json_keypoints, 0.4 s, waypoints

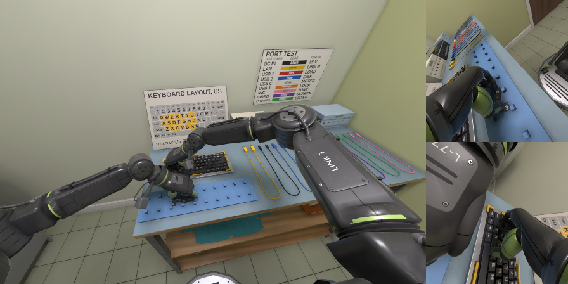R 535 52 7, 8 -2 -100, 28 96 0, 15, tips 17 26 106, 17 68 107, 7 44 74, -10 41 66, -22 39 60. L 393 31 -3, -1 0 -100, 9 100 0, 4, tips 18 -33 106, 18 -59 108, 7 -45 63, -11 -42 56, -22 -42 51. Base. Camera 106 -16 515, 75 -16 -64, -20 -98 0
{"right": {"points": [525.3, 54.7, 126.8, 529.8, 35.7, 7.2, 539.5, 68.8, 7.3], "thumb": [16.9, 26.2, 106.1], "index": [17.4, 67.8, 107.3], "middle": [6.6, 43.6, 74.2], "ring": [-10.0, 40.5, 65.9], "little": [-21.7, 39.3, 59.6]}, "left": {"points": [393.7, 31.4, 116.6, 394.0, 43.1, -3.5, 391.9, 19.3, -3.4], "thumb": [17.8, -33.1, 106.2], "index": [18.2, -59.4, 108.1], "middle": [6.6, -44.7, 63.2], "ring": [-10.5, -42.4, 56.1], "little": [-21.8, -41.6, 51.3]}, "base": [0.0, 0.0, 0.000]}

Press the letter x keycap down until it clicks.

{"right": {"points": [522.9, 53.8, 126.7, 530.3, 35.5, 7.1, 534.7, 69.7, 7.1], "thumb": [16.9, 26.2, 106.0], "index": [17.4, 68.0, 107.5], "middle": [6.6, 43.6, 74.3], "ring": [-10.0, 40.4, 65.1], "little": [-21.2, 39.3, 59.0]}, "left": {"points": [393.8, 31.5, 115.8, 394.0, 41.3, -4.2, 392.1, 21.1, -4.2], "thumb": [18.0, -38.2, 103.8], "index": [19.5, -52.4, 104.7], "middle": [6.6, -44.8, 63.2], "ring": [-10.7, -42.6, 55.7], "little": [-21.4, -41.6, 51.3]}, "base": [-0.1, -0.2, 0.000]}
